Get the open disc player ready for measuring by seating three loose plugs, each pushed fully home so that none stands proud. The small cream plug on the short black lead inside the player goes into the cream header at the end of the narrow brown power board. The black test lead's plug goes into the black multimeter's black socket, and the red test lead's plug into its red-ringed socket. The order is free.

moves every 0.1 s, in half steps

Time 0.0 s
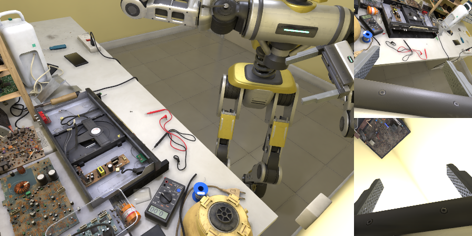C541 R513523386499533405592463486110e468556462 L575572374410543505488464593110e648615384

R500500500500500500496
R499508498501498502500
R499520498503496503488
R496542495506492504500
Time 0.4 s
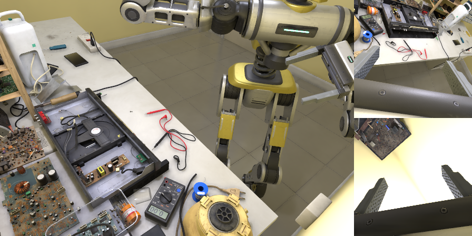C541 R512526386501534406593464488094e467559459 L575572374410543505488464593110e648615384

R492568492510486509486
R491592489514480511500e521616417
R491606489516478513487e530618468
R489608490517480514500e532606508
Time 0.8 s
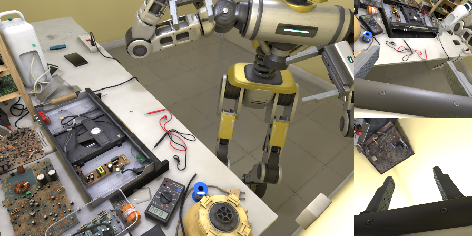C541 R511546383512544411596473499067e471583443 L575572374410543505488464593110e648615384

R489604490515480515485e532590538
R489604490515478513500e539582544
R490608491517478514486e540574548
R489610490517478514500e542562552
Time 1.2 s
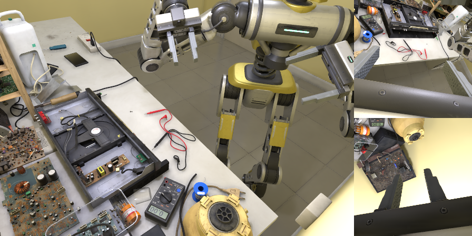C541 R508569381520555419598483513038e479602452 L575572374410543505488464593110e648615384

R489610490517478514489
R487610490517478514500
R488612492517476514497
R488610492517476514500
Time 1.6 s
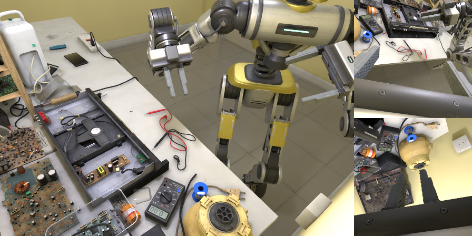C541 R506593379527567431595490528024e489612461 L575572374410543505488464593110e648615384

R487610490516476517500
R487606490515478515500
R488600492515480513500
R489598494515480513500
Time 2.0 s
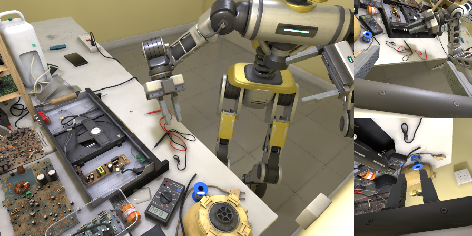C541 R503616377530577444590496543024e492614467 L575572374410543505488464593110e648615384

R488600492517478514500
R492590491515478513500
R498572490512482512500e494500487
R502550490510488509500e497502484
